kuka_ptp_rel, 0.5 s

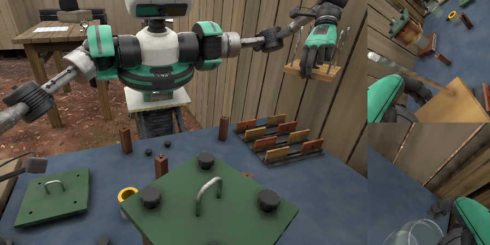R joints 77 45 -46 59 59 -65 5, 702 -400 102, 0 0 -100, 100 0 0, 90, tips 15 -6 124, 23 99 126, 6 99 125, -10 40 66, -22 39 60. L joints 109 94 -68 104 118 -87 -43, 421 403 294, 13 7 -99, -54 84 -1, 43, tips 16 -15 124, 24 -73 125, 7 -73 125, -11 -43 56, -22 -42 51. Torso joints 195. Base. Camera 945 -174 513, -82 26 -51, 30 95 0

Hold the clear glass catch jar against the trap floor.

R: GRIP(72.8)
R: SET_thumb({thumb_x 0.0, thumb_y 9.0, thumb_z -0.7})
R: SET_index({index_x -0.3, index_y -7.8, index_z 0.2})
R: SET_middle({middle_x -0.1, middle_y -9.7, middle_z 0.0})
L: GRIP(28.2)
